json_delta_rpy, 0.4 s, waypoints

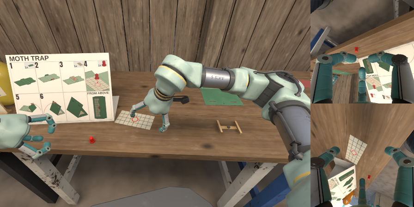R 511 -94 114, 38 18 -91, -79 57 -22, 119, tips 0 -68 147, 59 34 146, -59 34 147. L 471 247 120, 35 -36 -87, 31 92 -25, 32, tips 0 24 132, 21 -12 132, -20 -12 132. Base. Camera 109 -18 513, 75 -17 -64, -22 -97 0

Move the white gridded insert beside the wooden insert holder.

{"right": {"position": {"x": 35.1, "y": 39.2, "z": -1.4}, "rotation": {"roll": -4.8, "pitch": -4.1, "yaw": 4.6}, "thumb": {"thumb_x": 0.0, "thumb_y": -0.2, "thumb_z": 0.0}, "index": {"index_x": 0.6, "index_y": 0.2, "index_z": 0.6}, "middle": {"middle_x": -0.3, "middle_y": 0.2, "middle_z": -0.1}}, "left": {"position": {"x": -0.1, "y": 0.1, "z": 0.0}, "thumb": {"thumb_x": 0.0, "thumb_y": -0.1, "thumb_z": 0.0}, "index": {"index_x": 0.1, "index_y": -0.1, "index_z": -0.1}, "middle": {"middle_x": 0.4, "middle_y": -0.1, "middle_z": 0.0}}}
